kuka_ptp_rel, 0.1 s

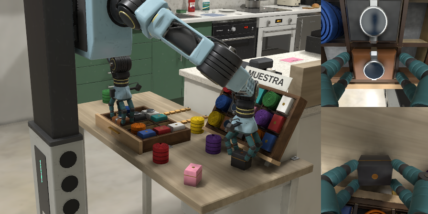R joints 37 58 -69 91 -118 66 112, 419 -322 54, 0 0 -100, -21 98 0, 49, tips 19 -32 130, 19 34 131, -19 33 131, -19 -32 131. L joints 62 53 -121 128 -141 63 2, 235 178 65, 0 0 -100, 0 -100 0, 76, tips 18 46 131, 19 -46 131, -19 -46 131, -19 45 131. Torso joints 812. Base. Camera -554 -1282 662, 53 79 -32, 83 -55 1

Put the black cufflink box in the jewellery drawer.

R: PTP_REL {A1 0.79, A2 1.73, A3 0.60, A4 4.09, A5 0.49, A6 2.23, A7 0.93}
R: GRIP(34.7)
R: SET_thumb({thumb_x 0.0, thumb_y -3.0, thumb_z 1.0})
R: SET_index({index_x 0.0, index_y 4.1, index_z 2.0})
R: SET_middle({middle_x 0.0, middle_y 4.1, middle_z 2.0})
R: SET_ring({ring_x 0.0, ring_y -4.0, ring_z 2.0})
L: PTP_REL {A1 2.16, A2 1.03, A3 1.31, A4 2.77, A5 2.72, A6 2.22, A7 -0.62}
L: GRIP(75.2)
